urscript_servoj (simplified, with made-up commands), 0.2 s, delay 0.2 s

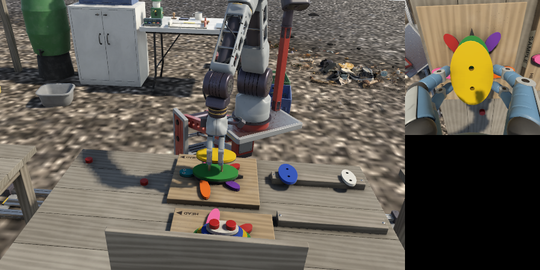R joints 51 16 124 0 40 -19, 572 -331 117, 0 1 -100, 85 -53 0, 74, tips 18 -47 147, 18 44 147, -18 44 147, -18 -46 147. Torso joints 355. Camera 1434 -826 752, -77 40 -49, 45 89 2
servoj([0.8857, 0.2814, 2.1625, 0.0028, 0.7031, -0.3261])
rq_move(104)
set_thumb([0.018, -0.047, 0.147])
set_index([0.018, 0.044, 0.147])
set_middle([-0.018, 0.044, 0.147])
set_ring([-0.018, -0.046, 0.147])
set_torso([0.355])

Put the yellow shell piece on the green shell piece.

servoj([0.8838, 0.2888, 2.1665, -0.0011, 0.6905, -0.3188])
rq_move(134)
set_thumb([0.018, -0.043, 0.147])
set_index([0.018, 0.036, 0.147])
set_middle([-0.018, 0.036, 0.146])
set_ring([-0.018, -0.036, 0.147])
